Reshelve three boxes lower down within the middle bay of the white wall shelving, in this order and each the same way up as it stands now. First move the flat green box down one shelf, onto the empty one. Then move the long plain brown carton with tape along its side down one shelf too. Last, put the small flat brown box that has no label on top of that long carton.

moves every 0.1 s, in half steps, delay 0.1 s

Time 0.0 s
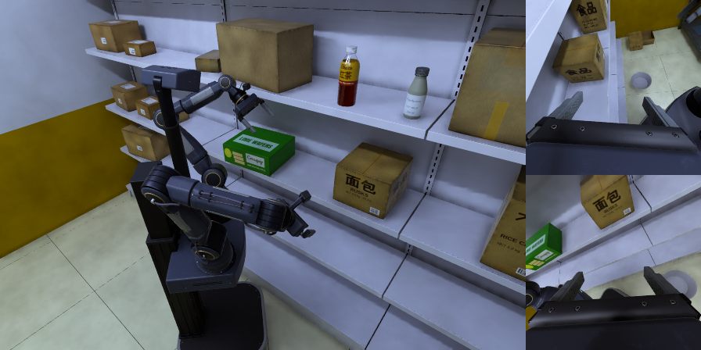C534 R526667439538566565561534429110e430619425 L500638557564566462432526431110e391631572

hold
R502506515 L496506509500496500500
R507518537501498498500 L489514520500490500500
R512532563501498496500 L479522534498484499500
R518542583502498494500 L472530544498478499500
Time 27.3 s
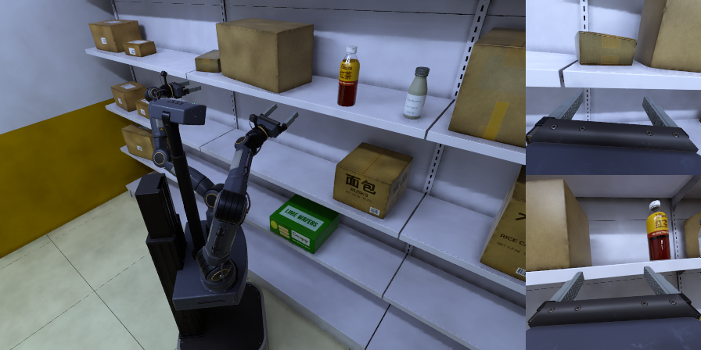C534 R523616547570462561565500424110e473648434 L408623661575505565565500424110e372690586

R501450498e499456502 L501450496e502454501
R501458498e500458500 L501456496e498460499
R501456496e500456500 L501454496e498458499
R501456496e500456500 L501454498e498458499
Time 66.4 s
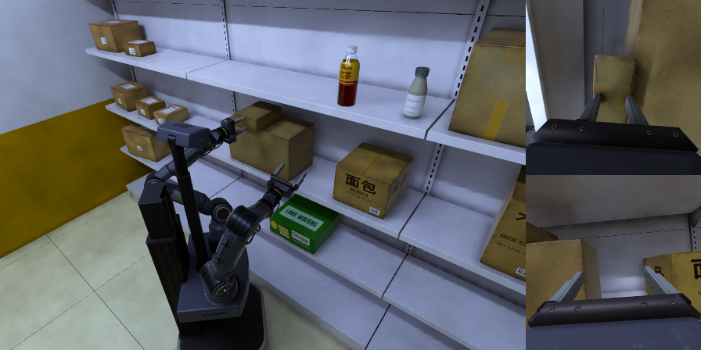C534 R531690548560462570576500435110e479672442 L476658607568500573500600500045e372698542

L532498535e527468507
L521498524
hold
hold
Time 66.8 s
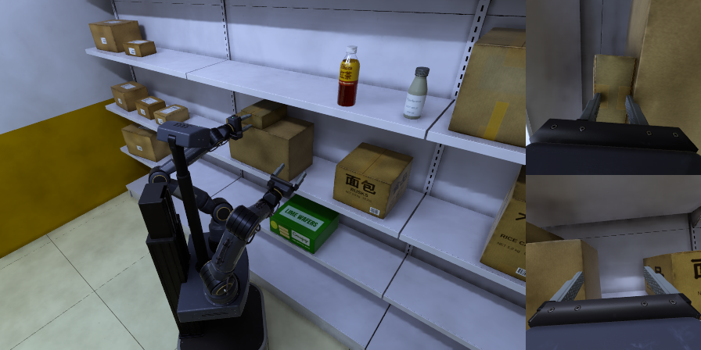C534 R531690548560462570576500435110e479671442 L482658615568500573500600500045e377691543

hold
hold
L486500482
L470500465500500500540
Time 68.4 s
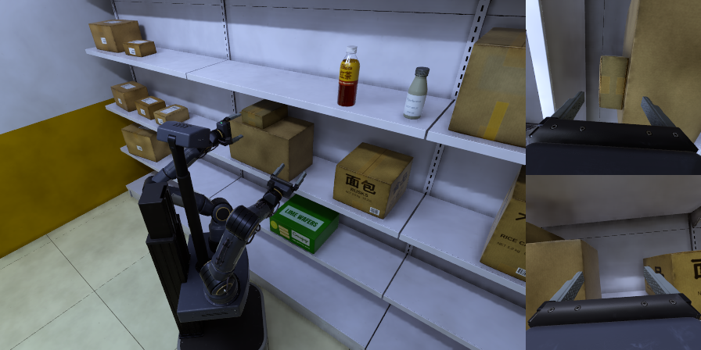C534 R531690548560462570576500435110e479672442 L470658601568500573500600500110e369703539

hold
hold
hold
hold
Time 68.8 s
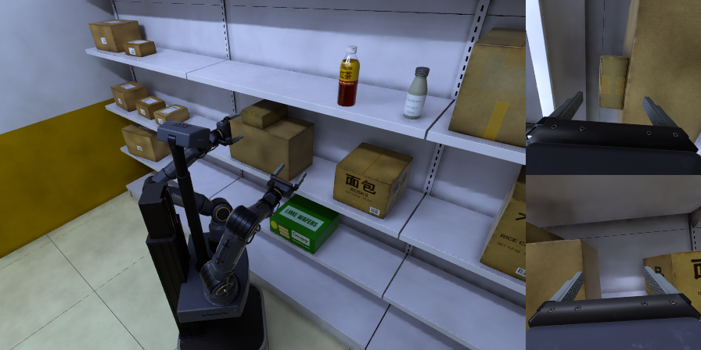C534 R531690548560462570576500435110e479672442 L470658601568500573500600500110e369703539

hold
hold
hold
hold
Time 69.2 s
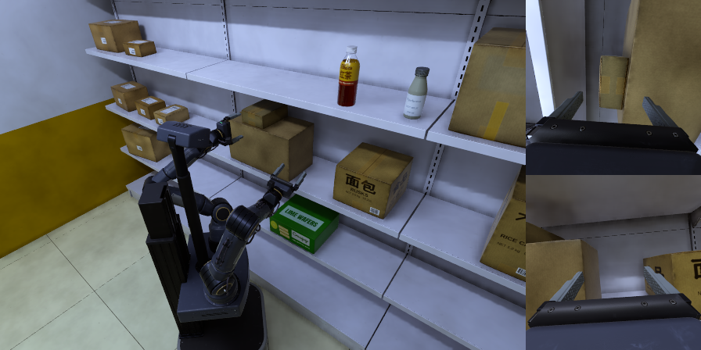C534 R531690548560462570576500435110e479672442 L470658601568500573500600500110e369703539

done
